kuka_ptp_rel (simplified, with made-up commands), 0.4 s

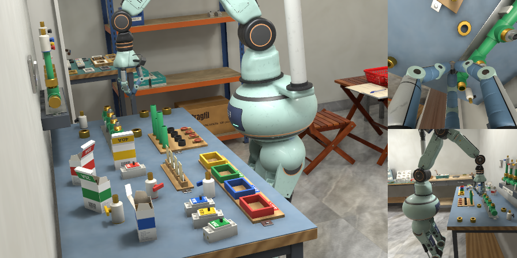R joints 7 24 107 1 44 -9, 468 -58 154, 0 1 -100, 100 1 0, 10, tips 0 -12 146, 11 6 147, -13 7 146. Torso joints 319. Base. Camera 714 1767 574, -24 -92 -30, -96 27 -8

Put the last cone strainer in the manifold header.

PTP_REL {A1 5.50, A2 9.41, A3 -16.85, A4 0.41, A5 7.52, A6 -5.64}
GRIP(0.0)
SET_thumb({thumb_x 0.0, thumb_y -0.7, thumb_z 1.4})
SET_index({index_x -0.1, index_y 0.9, index_z 0.0})
SET_middle({middle_x 1.0, middle_y -0.9, middle_z -0.8})
